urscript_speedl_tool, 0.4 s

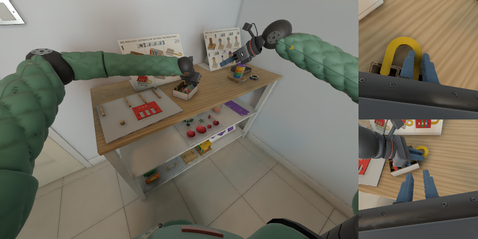R 223 209 627, -61 63 49, 62 0 78, 20. L 99 365 731, 35 71 61, 87 -1 -50, 16. Base. Camera 411, 0 69 72, 100 0 0

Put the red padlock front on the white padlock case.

speedl(in_tool([0.000, 0.000, 0.000, 0.00, 0.00, 0.00]), a=5) # right
rq_move(208) # right
speedl(in_tool([0.000, 0.000, 0.000, 0.00, 0.00, 0.00]), a=5) # left
rq_move(181) # left
set_base([0.000, 0.000, 0.000])
